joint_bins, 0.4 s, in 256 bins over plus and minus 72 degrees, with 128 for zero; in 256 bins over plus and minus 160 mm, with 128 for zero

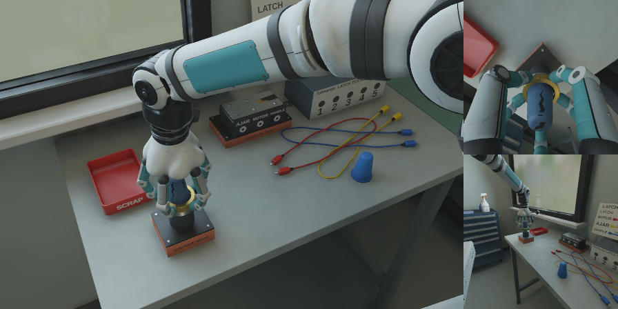R joints -38 24 96 0 59 -143, 493 341 112, 0 0 -100, -100 -2 0, 52, tips 0 -34 146, 33 -10 146, 20 28 146, -19 28 146, -32 -10 146. Torso joints 625. Base. Camera -30 404 702, 69 -22 -69, -31 -95 0

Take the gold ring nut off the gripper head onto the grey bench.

128 123 123 128 138 128 60 128 128 128 128 128 128 128 128 128 128 128 128 128 128 128 128 128 128 128
